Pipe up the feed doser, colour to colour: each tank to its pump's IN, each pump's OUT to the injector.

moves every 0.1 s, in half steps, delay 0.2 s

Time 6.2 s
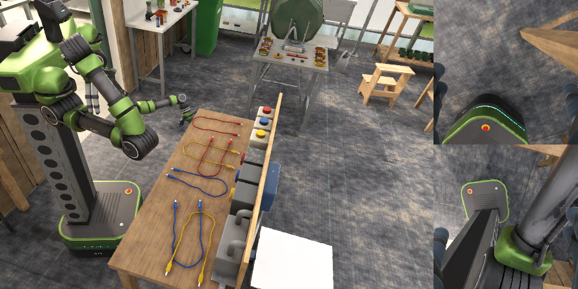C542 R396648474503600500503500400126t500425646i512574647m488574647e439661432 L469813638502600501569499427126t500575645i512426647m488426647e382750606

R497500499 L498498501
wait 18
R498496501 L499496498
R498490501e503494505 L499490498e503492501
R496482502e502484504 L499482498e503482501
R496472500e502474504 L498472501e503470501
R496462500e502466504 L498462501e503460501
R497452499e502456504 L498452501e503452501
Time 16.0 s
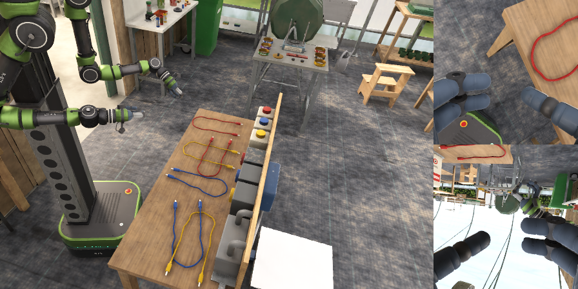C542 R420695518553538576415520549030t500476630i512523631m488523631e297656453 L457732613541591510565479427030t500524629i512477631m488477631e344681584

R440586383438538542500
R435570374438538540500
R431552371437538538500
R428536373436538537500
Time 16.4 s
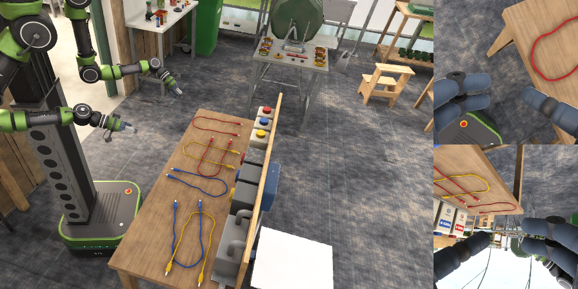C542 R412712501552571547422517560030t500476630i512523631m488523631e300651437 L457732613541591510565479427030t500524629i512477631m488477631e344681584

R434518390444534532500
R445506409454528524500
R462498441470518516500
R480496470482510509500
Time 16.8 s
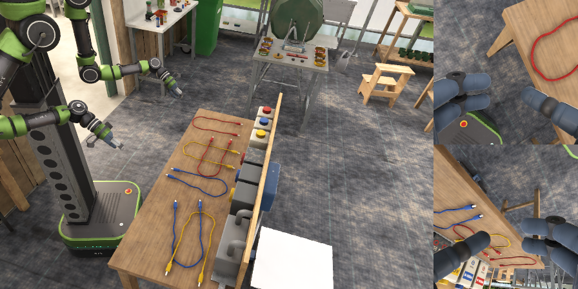C542 R399719478540592506432525569030t500476630i512523631m488523631e311649422 L457732613541591510565479427030t500524629i512477631m488477631e344681584

hold
hold
hold
hold
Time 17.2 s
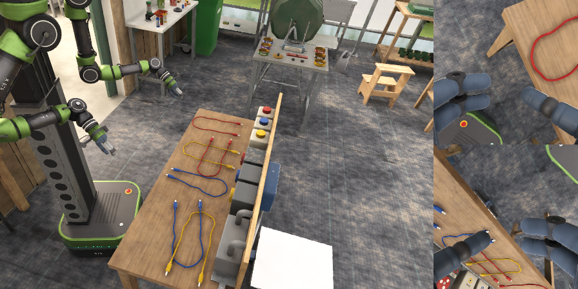C542 R396719474536593498433527569030t500476630i512523631m488523631e314649421 L457732613541591510565479427030t500524629i512477631m488477631e344681584

B501499499
B507496495
B516490487
B526483479
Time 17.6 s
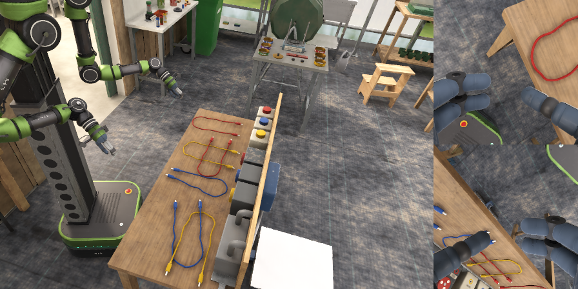C542 R396719473536593497434527570030t500476630i512523631m488523631e315650420 L457732612541591510564479427030t500524629i512477631m488477631e346681584

B536476472
B543471467
B548467462
B552464459
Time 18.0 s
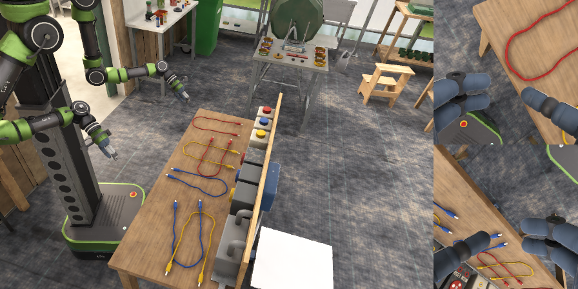C542 R404718462536593495439528574030t500476630i512523631m488523631e320650414 L475731597542590507559478422030t500524629i512477631m488477631e365681574

B553463458
B552464458
B550466460
B546469463
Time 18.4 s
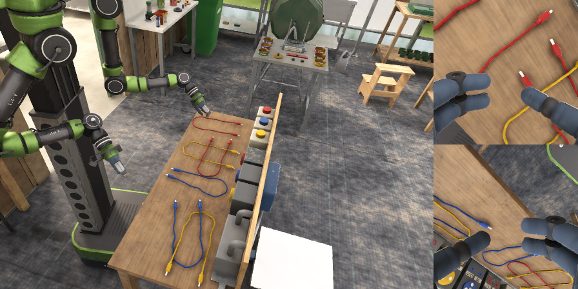C542 R419719438534593491448527581030t500476630i512523631m488523631e329650401 L506732563542591502549479416030t500524629i512477631m488477631e393681554

B540473468
B532478474
B523485481
B514491489
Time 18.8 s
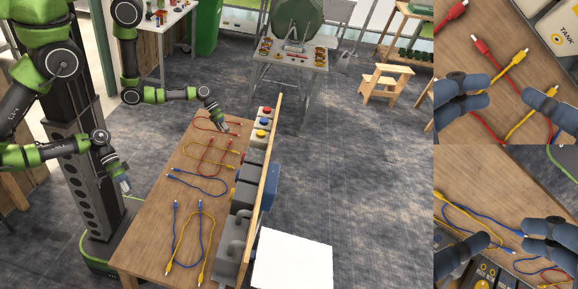C542 R429719417533593487457527586030t500476630i512523631m488523631e335649390 L528732532542591498540479411030t500524629i512477631m488477631e413681537

hold
hold
hold
hold
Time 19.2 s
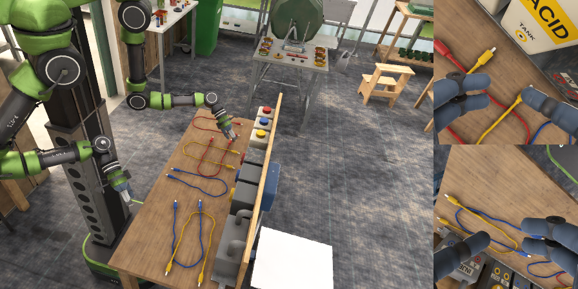C542 R430719411533593486459527587030t500476630i512523631m488523631e336649387 L533732524542591496537479410030t500524629i512477631m488477631e417681533

hold
hold
hold
hold
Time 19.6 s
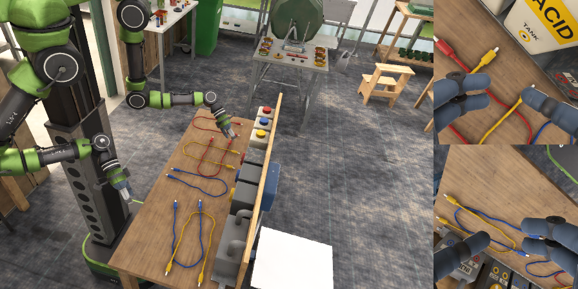C542 R430719412533593486460527587030t500476630i512523631m488523631e335650388 L533732524542591496537479410030t500524629i512477631m488477631e417681534

hold
L487498480504508500500
L473500453510518502500
L457500419517534502500
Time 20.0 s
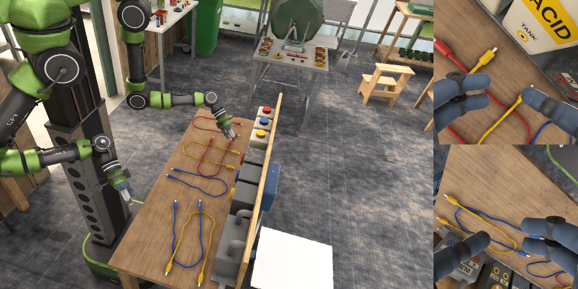C542 R430719412533593486460527587030t500476630i512523631m488523631e336650388 L533732524542591496537479410030t500524629i512477631m488477631e417681534

L444500396519548501500
L437498382518562500500
L435498378513572500500
L436498380511578499500
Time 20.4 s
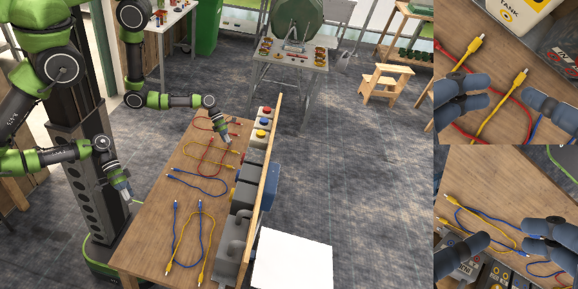C542 R430719412533593486460527587030t500476630i512523631m488523631e336650388 L526732510541591496518488402030t500524629i512477631m488477631e413681535

L438500384510580497500
L440500387512580496500
L442500391515580494500
L443498390518580495500
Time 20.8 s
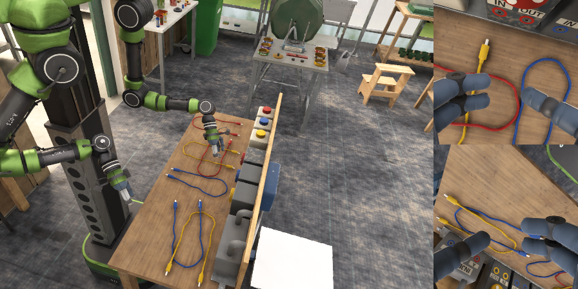C542 R430719412533593486460527587030t500476630i512523631m488523631e336650388 L515732490538591486475496403030t500524629i512477631m488477631e415681537

L443498390522578495500
L444500391529574496500
L446502395539570497500
L453506398549562499500
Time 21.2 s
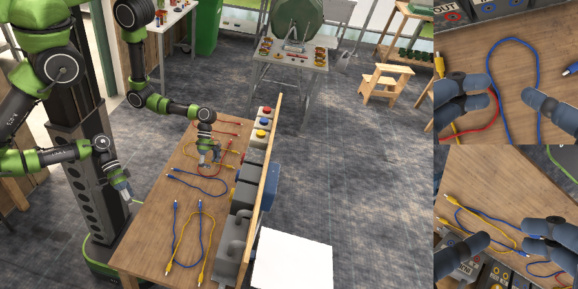C542 R430719412533593486460527587030t500476630i512523631m488523631e336650388 L504732468533592481431510428030t500524629i512477631m488477631e423681534

L456510401558554503500
L459518402564548505500
L462524403566542508500
L464530406559538509500
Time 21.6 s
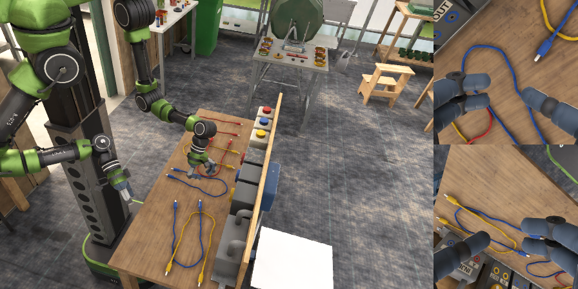C542 R430719412533593486460527587030t500476630i512523631m488523631e336650388 L497734452529596501412527462030t500524629i512477631m488477631e436679521

L468536415550534509500
L475536432534526509500
L483534450519516506500
L490522473509508504500
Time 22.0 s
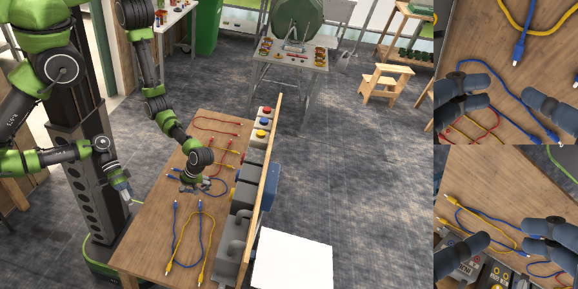C542 R430719411533593486460527587030t500476630i512523631m488523631e336650388 L492739438528593523406531488030t500524629i512477631m488477631e447670497

L494512489
hold
hold
hold
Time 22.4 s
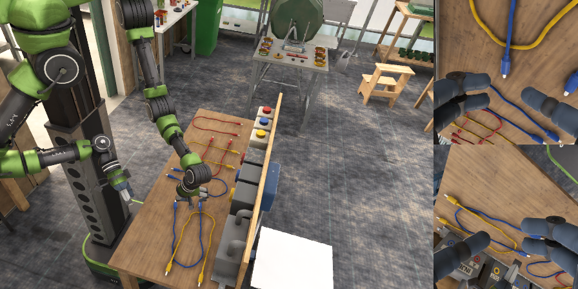C542 R430719412533593486460527587030t500476630i512523631m488523631e336650388 L490743433527592528405529495030t500524629i512477631m488477631e449667491

hold
L506518511
L513538520
L519560531
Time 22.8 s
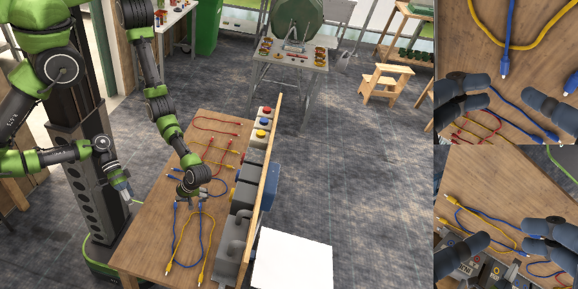C542 R430719412533593486460527587030t500476630i512523631m488523631e336650388 L490744434527592528405529495030t500524629i512477631m488477631e449667491

L522572533497502499500
L522574529
L520568521
L516552512
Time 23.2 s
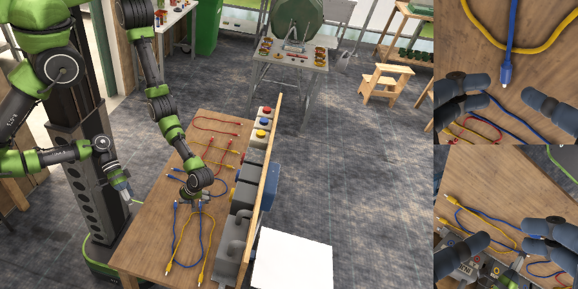C542 R430719412533593486460527587030t500476630i512523631m488523631e336650388 L494755438527592527404529495030t500524629i512477631m488477631e452666491

L512536505t500496500i500504500m500504500
L506522503t500495500i500505500m500505500
L501514502i500505500m500505500
L500514504t500497501i500505500m500505500
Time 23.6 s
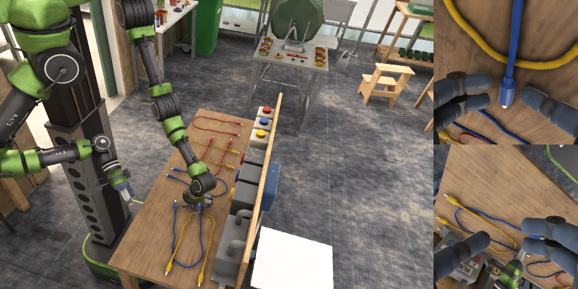C542 R430719412533593486460527587030t500476630i512523631m488523631e336650388 L496762439527593527404529495023t500520628i512480631m488480631e456661487

L500514504t500497502i500505500m500505500
L500514504i500505500m500505500
L503514505t500499503i500505500m500505500
L503512505t500505504i500505500m500500499
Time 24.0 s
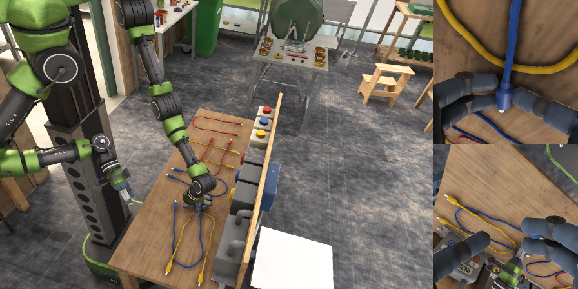C542 R430719412533593486460527587030t500476630i512523631m488523631e336650388 L496763439527593526404529495010t500512626i512486631m488484631e457660485

Lt500500501i500503498m500504498
Lt500492496i500509494m500511494
Lt500485490i500515490m500517490
Lt500484489i500516490m500518490
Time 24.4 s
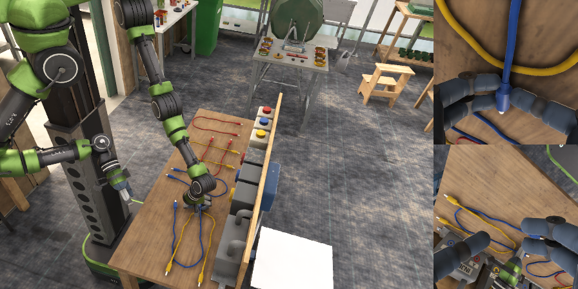C542 R430719412533593486460527587030t500476630i512523631m488523631e336650388 L496764439527593526405529495008t500511625i512487630m488485630e458659485

Lt500485490
Li500515492
Lt500486492
L497498504
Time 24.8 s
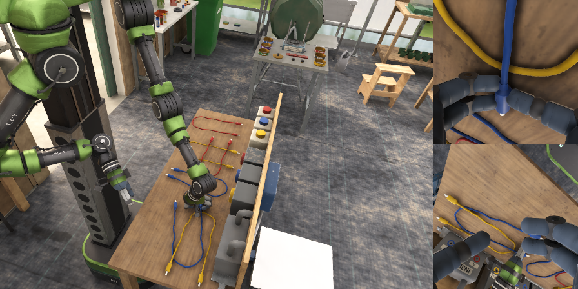C542 R430719412533593486460527587030t500476630i512523631m488523631e336650388 L497764439527593526405530495006t500509623i512488628m488485629e458659485

L496484502500500500500
L496464505496508502500
L494438510494522506500t500487492m500517491
L494424519486540508500t500490494i500513493m500514492
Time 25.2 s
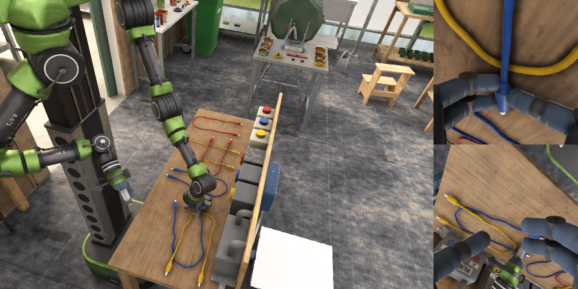C542 R430719411533593486460527587030t500476630i512523631m488523631e336650388 L497762439527593526404529496006t500509624i512488630m488486630e456662488

L498422526480556509500t500489494m500515492
L503430530476568506500t500487492i500515492m500516491
L506438533474574502500t500485490i500517490m500518489
L513448536478578493500t500484490
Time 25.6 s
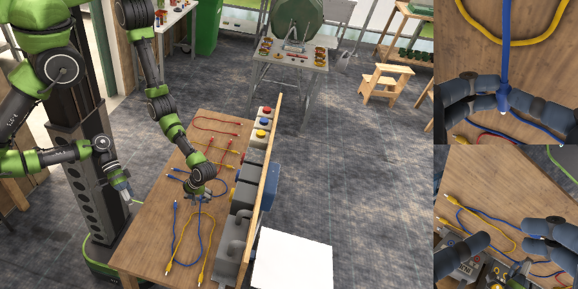C542 R430719412533593486459527587030t500476630i512523631m488523631e336650388 L496750442528596508406526520006t500510624i512488630m488486631e448672501

L518460542484578486500
L523472547494578480500
L525482550506578481500
L526490549517578482500
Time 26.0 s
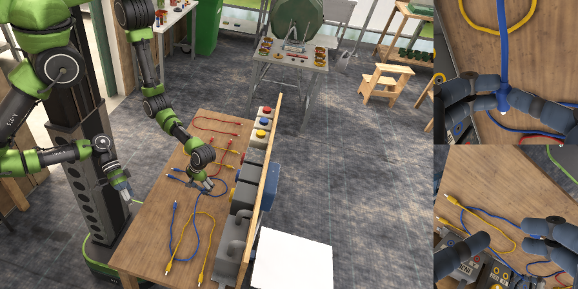C542 R430719412533593486459527587030t500476630i512523631m488523631e335650388 L500743447531594484425535556006t500509625i512488630m488486631e441677513

L528496548527576488500
L531504545534574491500
L537510539538574495500
L544520531538574495500t500485491i500516490m500518490
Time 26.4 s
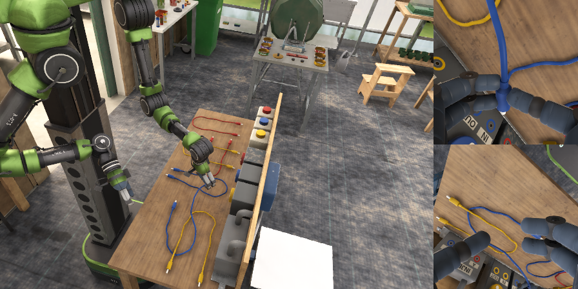C542 R430719412533593486460527587030t500476630i512523631m488523631e335650388 L504742455531593482460531586006t500509625i512488630m488486631e439678516

L548528522538574498500t500488494i500514492m500515492
L552536513533574498500t500487492i500515491m500516491
L558540507530574500500t500484489i500517489m500518488
L560542502522564499500t500483488i500518488m500519488
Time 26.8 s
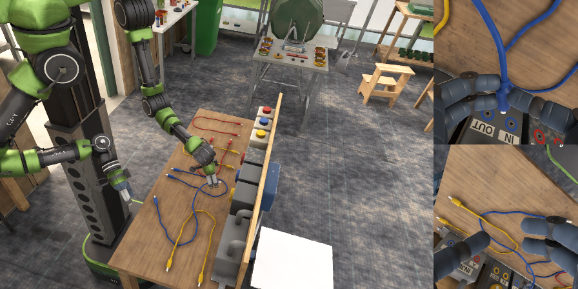C542 R430719412533593486460527587030t500476630i512523631m488523631e336650388 L512746459526596489501511599006t500510625i512488631m488486631e442677512

L558536498513546500500
L546526496506526499500
L526514498
hold
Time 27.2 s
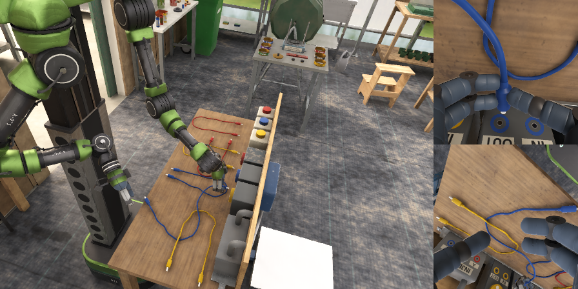C542 R430719412533593486460527587030t500476630i512523631m488523631e336650388 L522753459523597492531501595006t500509625i512488631m488486631e448674508

Lt500486491i500516490m500517490
Lt500489494i500513492m500514492
L499498503
hold
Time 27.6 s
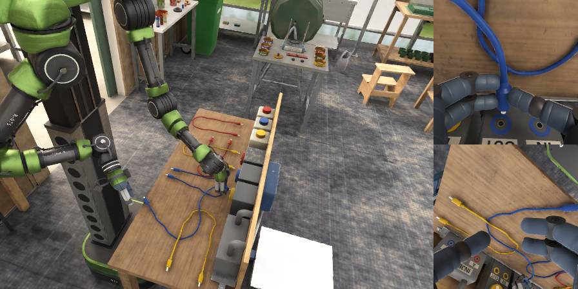C542 R430719412533593486459527587030t500476630i512523631m488523631e336650388 L523754459523597492532500595006t500510625i512488631m488486631e449674507

hold
L499498503
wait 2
L501498502
L503496501500502500500
L507494501
L509494500500504500500
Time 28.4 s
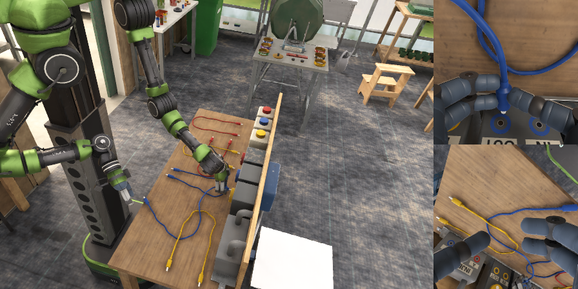C542 R430719412533593486460527587030t500476630i512523631m488523631e336650388 L524753459523597492532500595006t500510626i512488631m488486631e449673507

L510496497
L508496498500504500500
L508496498
L509496500
